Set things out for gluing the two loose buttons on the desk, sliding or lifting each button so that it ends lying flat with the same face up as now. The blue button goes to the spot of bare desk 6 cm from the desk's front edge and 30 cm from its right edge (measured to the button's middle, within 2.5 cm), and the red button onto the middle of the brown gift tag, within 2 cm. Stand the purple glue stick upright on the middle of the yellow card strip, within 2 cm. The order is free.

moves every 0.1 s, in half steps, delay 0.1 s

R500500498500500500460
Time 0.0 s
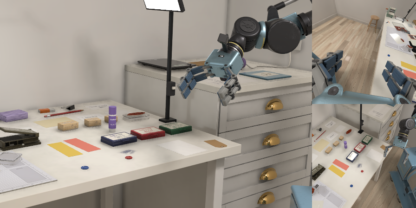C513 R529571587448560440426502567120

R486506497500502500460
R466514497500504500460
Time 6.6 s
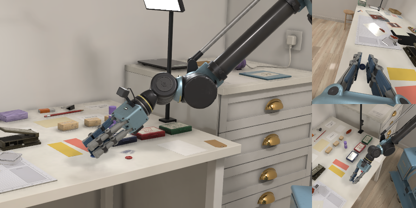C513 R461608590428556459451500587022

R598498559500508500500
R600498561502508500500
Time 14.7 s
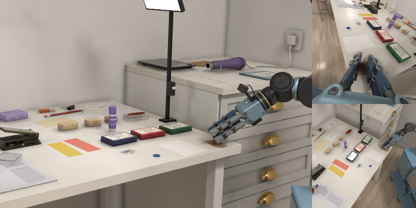C513 R550614650420559490487500599021

hold
hold
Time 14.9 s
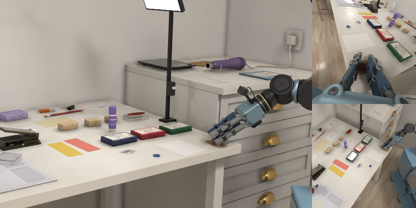C513 R550615650420559490488500599022

R500502496500500498512
hold
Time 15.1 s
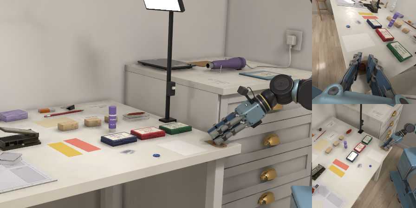C513 R550615650420559490488500599022

hold
R498502498
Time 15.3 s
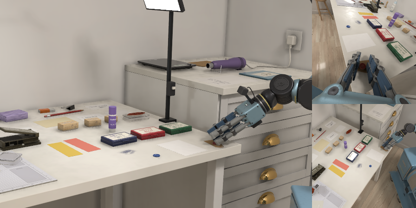C513 R550615650420559490488500599032

hold
hold
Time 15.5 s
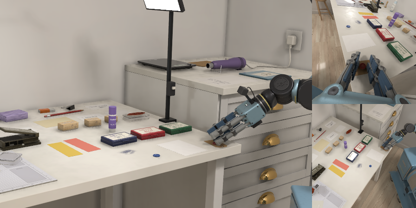C513 R550615650420559490488500599032

R496480498500500498526
R488458501
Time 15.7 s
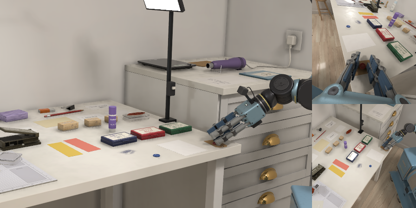C513 R550615650420559490488500599033

R467440507500500500500
R439438518500502504500
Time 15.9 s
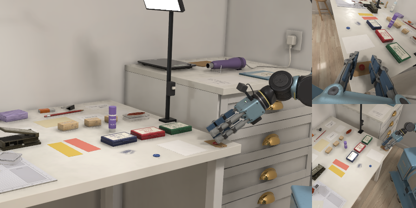C513 R549612650420560490487500599051

R416446526
R404460531500502504500
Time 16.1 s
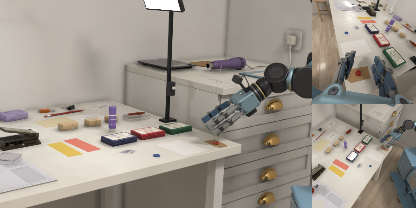C513 R544605652420559490488500599060

R399468533500502504500
R399470533500502504500
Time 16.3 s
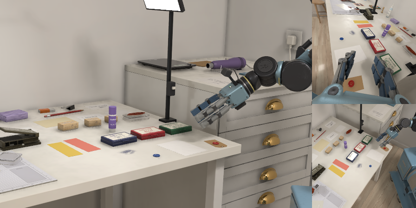C513 R534601656419558490488500599060

R399470533500502504500
R399470533500502504500
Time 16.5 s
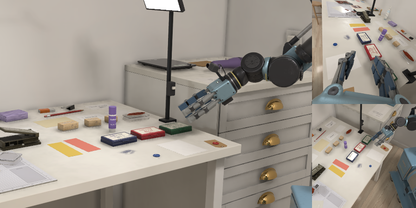C513 R524598659419558491489500599060

R401470533498502504500
R401472533498502504500
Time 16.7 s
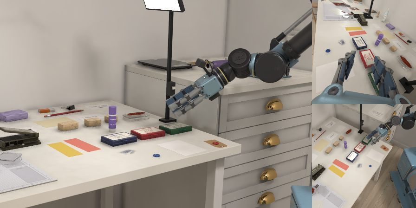C513 R514595663418557491489500599060

R399478533500502504500
R399486533
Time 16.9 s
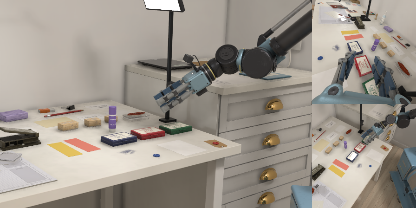C513 R504593667417556491490500599060

R401494533
R406500531
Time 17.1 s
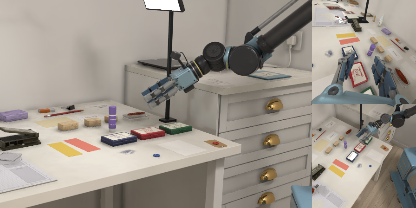C513 R493591670417555492490500600060

R422502525
R441504517
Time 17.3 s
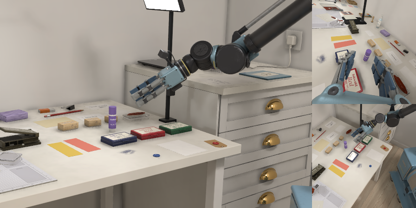C513 R484591674417555492490500600060

R469502507
hold
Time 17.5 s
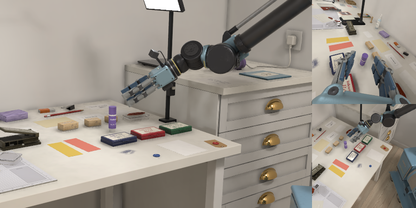C513 R477592676417555492490500600060

R500498498
hold
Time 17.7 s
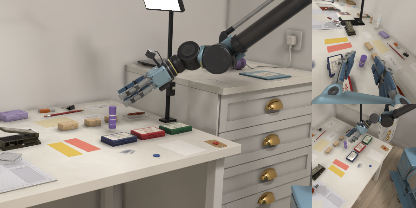C513 R476592677417555492490500600060

R500498498
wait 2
R492516497
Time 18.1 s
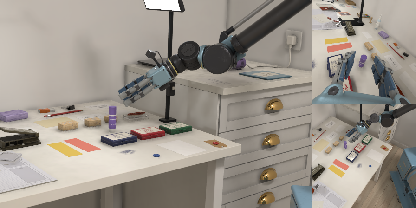C513 R476592677417555492490500600060

R484532497
R474548498
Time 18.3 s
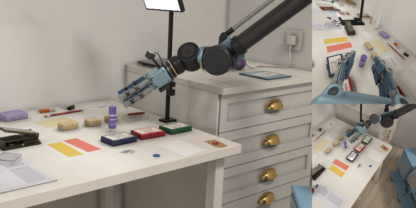C513 R475594677417555492490500600060

R472550497
R469546495500500500500
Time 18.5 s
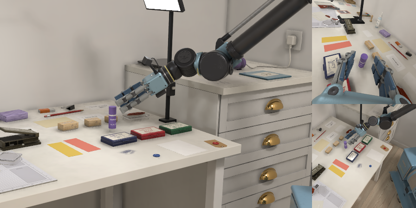C513 R472599677417555492490500600060

R469538495
R470530497
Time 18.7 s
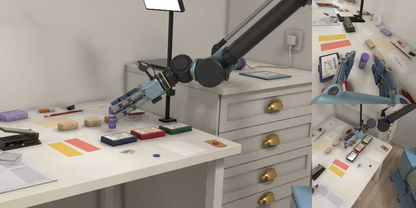C513 R469603676416554492490500600060

R474526496
R484514496
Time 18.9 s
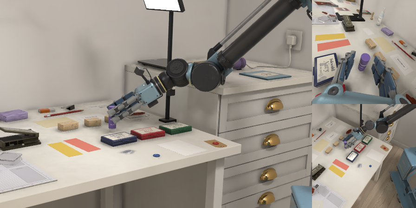C513 R466607676416554492490500600060

hold
hold
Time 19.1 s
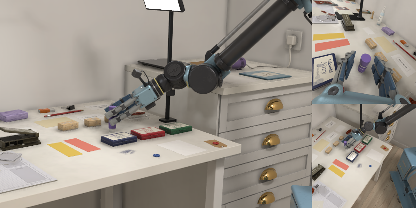C513 R465608676416554492490500600060

R500500498
hold
R500498498500500500460
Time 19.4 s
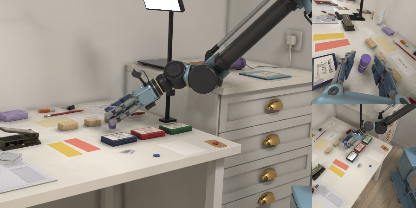C513 R465608676417555492490500600060

R500498498
hold
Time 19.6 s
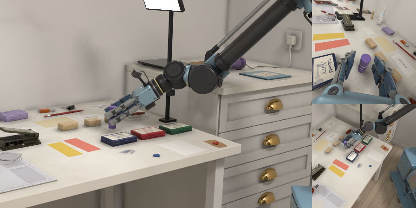C513 R465608676417555492490500600060

hold
R500498498
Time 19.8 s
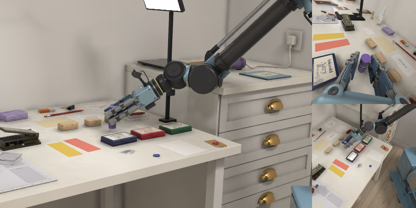C513 R465608676417554492490500600025

hold
R500486496500500500494
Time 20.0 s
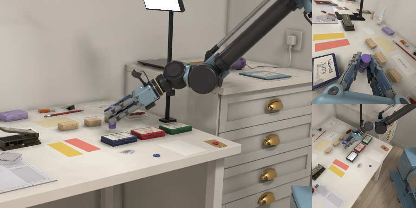C513 R465608676417554492490500600025

R497466494
R497450492
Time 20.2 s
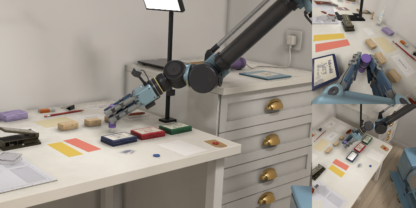C513 R465606676417555492490500600025

R495448488
R495460488
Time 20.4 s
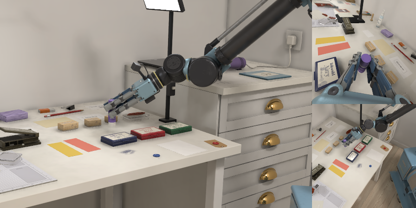C513 R464601675417555492490500600025

R495478492
hold
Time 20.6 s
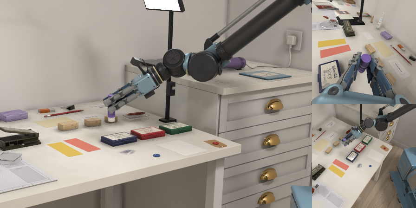C513 R464598674417555492490500600025

hold
hold
R488500481500498500500
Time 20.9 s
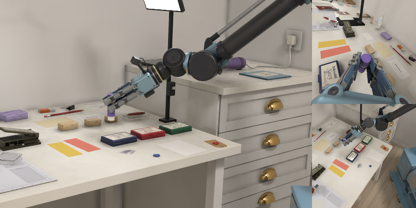C513 R464597674417554492490500600025

R474498458500494500500
R460498433500490500500
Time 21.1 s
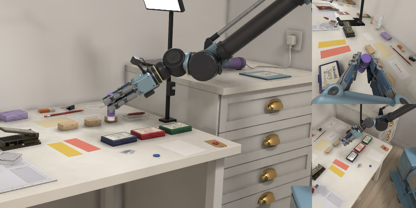C513 R463597673417554491490500599025

R452496420500488500500
R445498409500486500500
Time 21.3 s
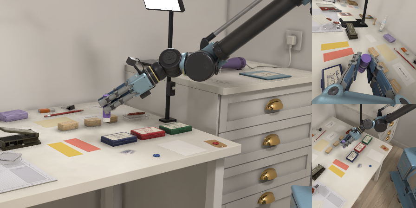C513 R459597667417554489487500599025

R441498405500484500500
R441498403500484500500
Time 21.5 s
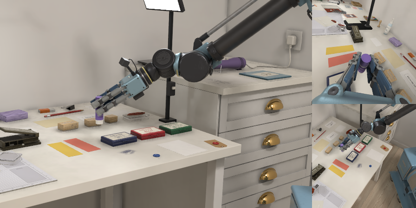C513 R454597658418555485482500598025

R441498403500484500500
R443496403500484500500
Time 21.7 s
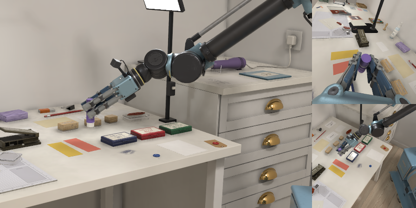C513 R447597649419555481477500597025

R443500407500484500500
R450520418500488500500
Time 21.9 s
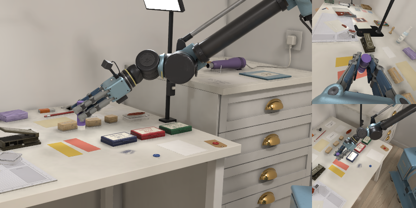C513 R442597639420555477472500596025

R460540435500492502500
R476546460
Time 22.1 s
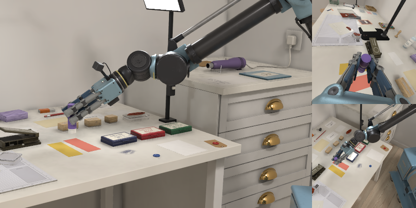C513 R436598631421555473468500595025

R488542479
R495530492
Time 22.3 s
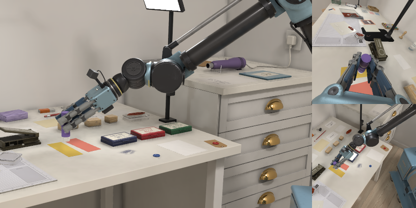C513 R433603626421554472466499594025

R500522496500500498500
hold
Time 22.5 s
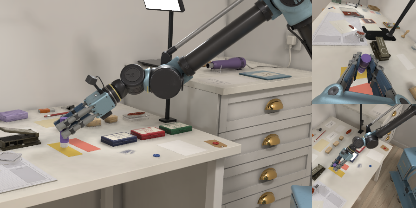C513 R433606625421554472466499594025

R500504498
hold
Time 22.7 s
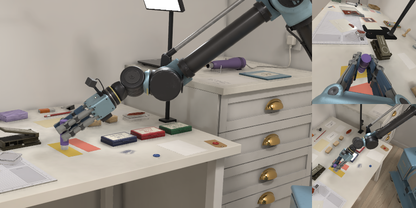C513 R433608625421555472466500594025

hold
hold
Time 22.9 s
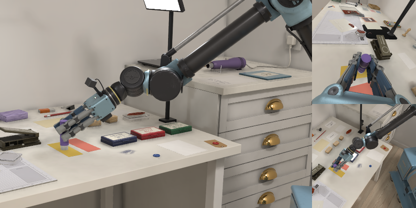C513 R433608625421555472466500594025

R500498498500500500535
hold
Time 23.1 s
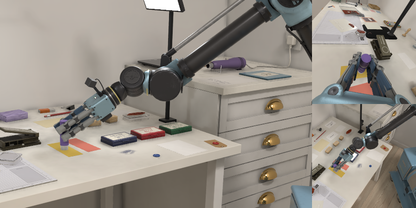C513 R433608625421555472466500594026

hold
hold
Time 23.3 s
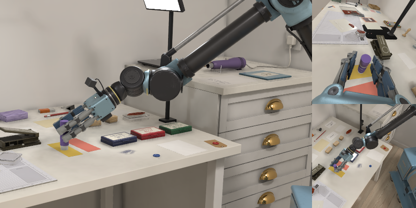C513 R433608625421555472466500594058

hold
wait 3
R516486504
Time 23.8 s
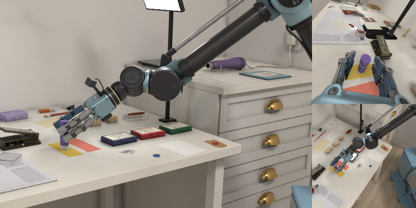C513 R433608625421555472466500594060

R531472511
R546456516
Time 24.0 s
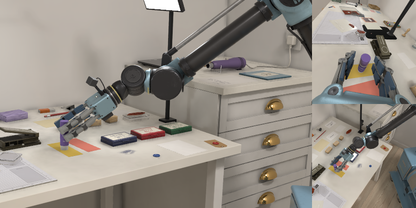C513 R435606626421555472466500594060

R550450515500500500540
R554442515500500500540
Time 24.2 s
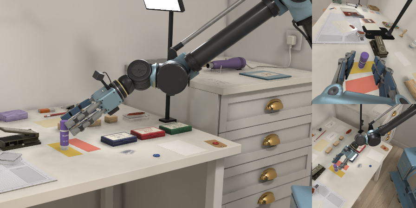C513 R439602628421555472466500594060

R554438517500500500540
R554430517500500500537
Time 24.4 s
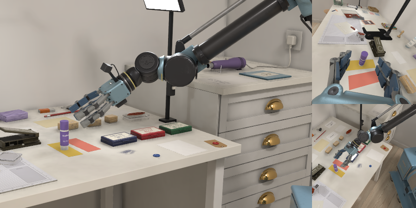C513 R445596629421555472466500594093

R552426517
R543434514
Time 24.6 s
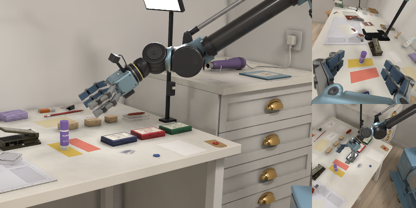C513 R451588632421555472466500594118

R533450511
R516472504
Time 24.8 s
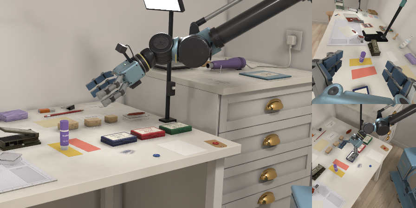C513 R455582633421555472466500594120

hold
hold
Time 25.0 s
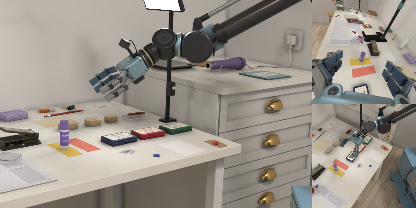C513 R456580634421555472466500594120

R500500498
hold
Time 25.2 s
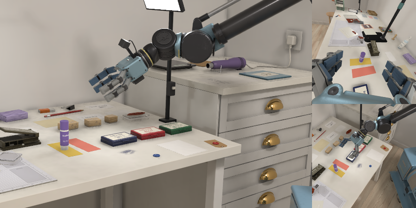C513 R456580634421555472466500594120

hold
hold
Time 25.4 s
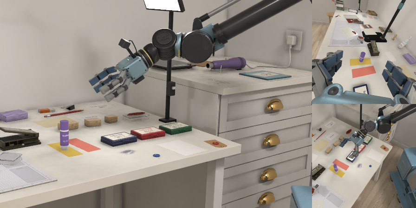C513 R456580634421555472466500594120

hold
hold
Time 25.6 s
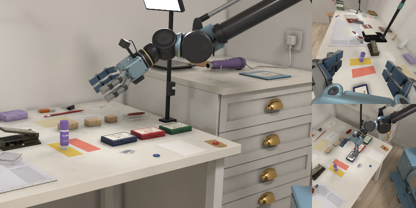C513 R456580634421555472466500594120

hold
